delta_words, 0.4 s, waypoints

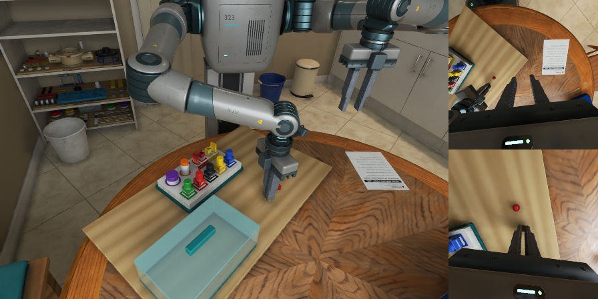R 150 588 547, -1 100 0, 42 0 -91, 9. L 370 356 675, -1 100 0, 99 1 14, 36. Camera 1382, 2 61 79, 100 -3 0

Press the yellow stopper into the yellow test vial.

R left 5 up 16 away 2 tipaway 2 cw 1 tipright 5 close 9 L left 20 down 1 near 4 ccw 7 close 3
